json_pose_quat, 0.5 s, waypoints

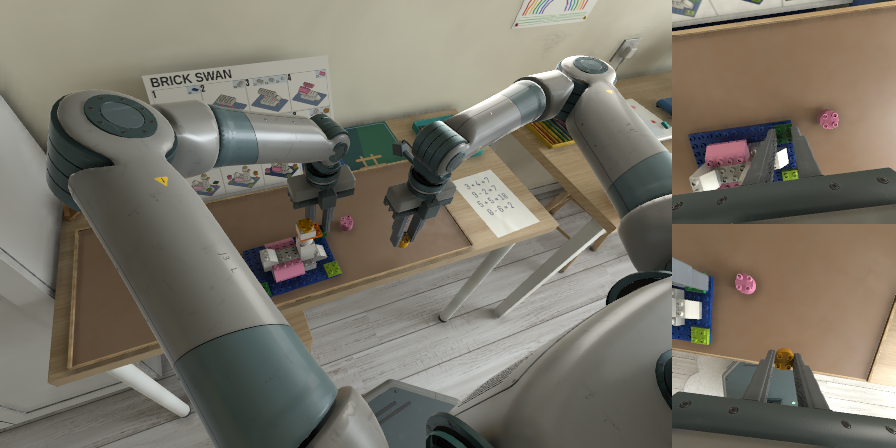R 455 -133 75, 0 0 -100, -14 -99 0, 30. L 578 15 50, 0 0 -100, -14 -99 0, 25. Camera 167 268 713, 49 -36 -80, -50 -86 8
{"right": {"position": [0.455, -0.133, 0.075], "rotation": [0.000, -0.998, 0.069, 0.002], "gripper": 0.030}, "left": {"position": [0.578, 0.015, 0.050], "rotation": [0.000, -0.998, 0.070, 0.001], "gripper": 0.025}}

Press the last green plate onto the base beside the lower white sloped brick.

{"right": {"position": [0.455, -0.134, 0.075], "gripper": 0.020}, "left": {"position": [0.578, 0.015, 0.034], "gripper": 0.014}}
